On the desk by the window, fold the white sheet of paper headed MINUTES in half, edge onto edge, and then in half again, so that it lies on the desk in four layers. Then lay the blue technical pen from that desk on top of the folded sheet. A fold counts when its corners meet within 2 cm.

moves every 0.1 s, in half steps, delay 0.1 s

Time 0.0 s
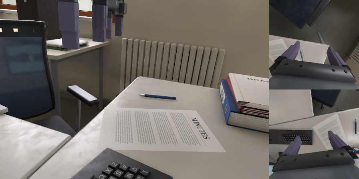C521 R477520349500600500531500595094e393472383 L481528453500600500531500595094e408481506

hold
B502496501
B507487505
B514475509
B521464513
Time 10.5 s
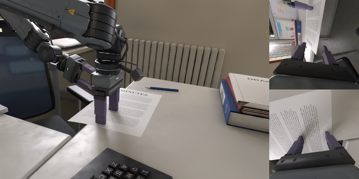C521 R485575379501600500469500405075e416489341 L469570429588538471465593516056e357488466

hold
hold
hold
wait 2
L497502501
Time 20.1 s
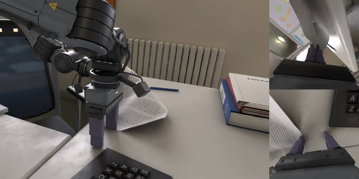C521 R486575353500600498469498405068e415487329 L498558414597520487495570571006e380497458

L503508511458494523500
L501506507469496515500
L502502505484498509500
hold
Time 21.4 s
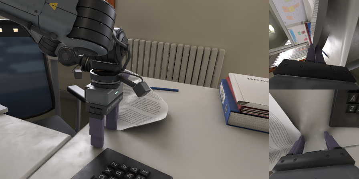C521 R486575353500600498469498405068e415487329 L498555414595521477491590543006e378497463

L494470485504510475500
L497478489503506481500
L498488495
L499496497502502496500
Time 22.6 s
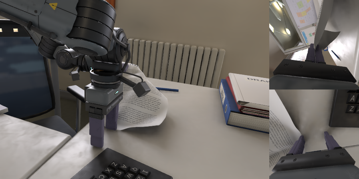C521 R486575353500600498469498405068e415487329 L497549411595504470511588546006e379497466

L499500497512500495500
L498502492524502490500
L495504488534502487500
L493506487544502485500
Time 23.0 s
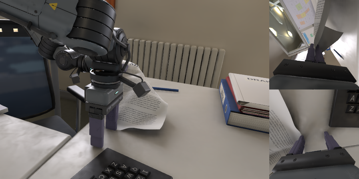C521 R486575353500600498469498405068e415487329 L497549410595502470516581556006e380498466

L493506483552502483500
L493508483556502480500
L493512483557502479500
L494512485558502481500
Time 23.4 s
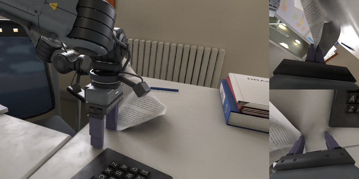C521 R486575353500600498469498405068e415487329 L495550406595501470526550583006e384498467

L496512486555500482500
L495512488550500484500
L495510488539502487500
L497508494528502490500
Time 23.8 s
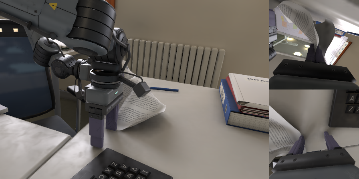C521 R486575353500600498469498405068e415487329 L495553403595500469531510595006e388499466

L498504499515500494500
L499502497505500498500
hold
hold
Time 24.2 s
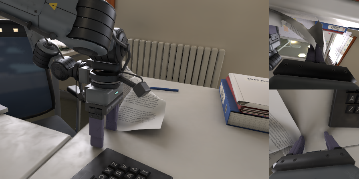C521 R486575353500600498469498405068e415487329 L495554403595500469531500595006e390499466

hold
R494498494
R493486487
R493472476
R492460468500500500494
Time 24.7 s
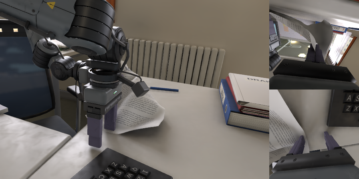C521 R485574352499600497469497405068e414487328 L494554403595500469531500595006e390499466

R496440482503500490500 L500500500
R504424500505500478488e453518486
R515422519505500473500
R523428528505500473483
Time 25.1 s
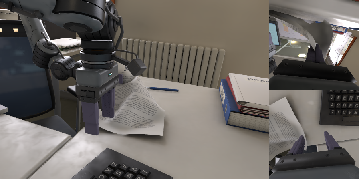C521 R485561348508600499469502405067e407489324 L494554402595500469531500595006e390499466

R526444528506500481500
R520464522505500487500
R510482515
hold
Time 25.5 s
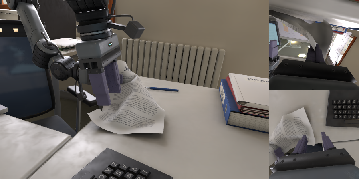C521 R490549353523597503470510405050e403491323 L494554403595500469531500595006e390499466

hold
hold
L500500500500500500514
hold
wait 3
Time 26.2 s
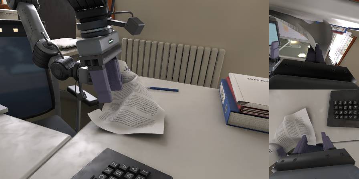C521 R490548354524597503470510405050e403491323 L494554403595500469531500595006e390499466

hold
hold
hold
hold
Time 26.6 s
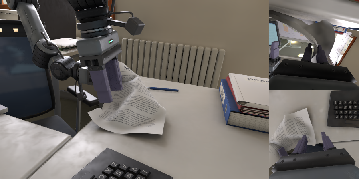C521 R490548354524597503470510405050e403491323 L494554403595500469531500595020e390499466

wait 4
L500500500500500500497
hold
hold
hold
L500500500500500500497
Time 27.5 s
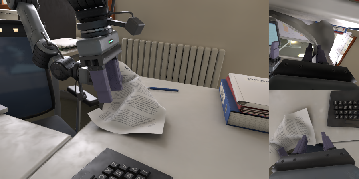C521 R490548354524597503470510405050e403491323 L494554403595500469531500595017e390499466

hold
L500500500500500500497
hold
L500500500500500500497
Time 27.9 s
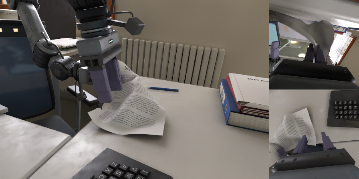C521 R490548354524597503470510405050e403491323 L494554403595500469531500595011e390499466

hold
L500500500500500500497
hold
hold
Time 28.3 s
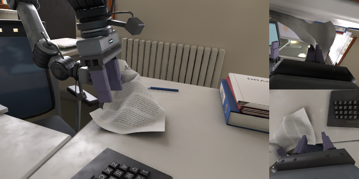C521 R490548354524597503470510405050e403491323 L494554403595500469531500595006e390499466

hold
hold
hold
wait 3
L502486505
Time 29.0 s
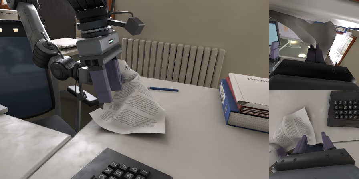C521 R490548354524597503470510405050e403491323 L494554403595500469531500595006e390499466

L503472511503500499500
L507460517505500498500
L508450523508500498500e493498546
L509442525512500495500
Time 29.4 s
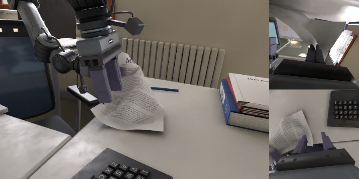C521 R490548354524597503470510405050e403491323 L495547405595501469531497595006e388499471

L511440526515500494500
L511442526520500493500
L511444526523500492500
L511448526528500490500
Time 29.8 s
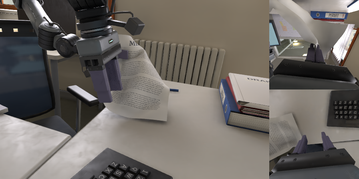C521 R490548354524597503470510405050e403491323 L497534411595500469531483594006e386498482

L510452524533500489500
L509458521536500488500
L509464521539500487500
L508468518542500486500
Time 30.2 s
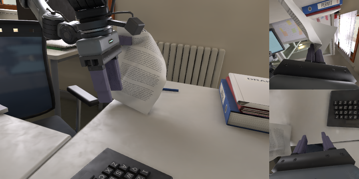C521 R490548354524597503470510405050e403491323 L500524416595501469528457586006e388497491

L508474515543500484500
L507478513545500484500
L506482510548500483500
L506488510548500483500
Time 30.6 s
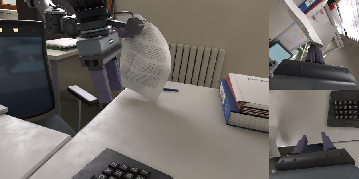C521 R490548354524597503470510405050e403491323 L501518420595500469522428566006e391495498

L504492509547500484500
L503496506550500484500
L504500505550500484500
L504500505544500485500
